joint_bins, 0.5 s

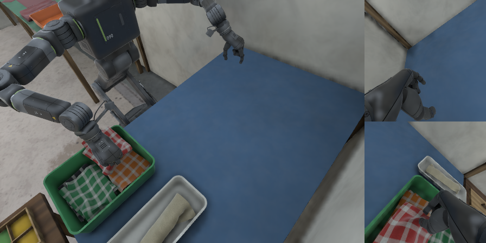R joints 94 66 -99 89 79 -60 29, 524 -402 96, -21 1 -98, 98 -3 -21, 0, tips 14 33 124, 17 48 124, 7 44 65, -10 42 57, -22 41 52. L joints 71 57 -69 100 49 -70 54, 559 312 107, 0 0 -100, -98 -17 0, 42, tips 15 -8 124, 15 -86 125, 6 -44 74, -10 -41 66, -21 -39 59. Torso joints 273. Base. Camera 997 -452 740, -48 39 -79, 74 66 -12

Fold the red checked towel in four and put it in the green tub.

109 100 130 82 134 146 112 0 128 128 128 128 128 128 128 128 128 128 128 128 128 128 128 128 128 128 129 128 128 128 112 128 128 128 128 128 128 128 128 128 128 128 128 128 128 128 128 128 128 128
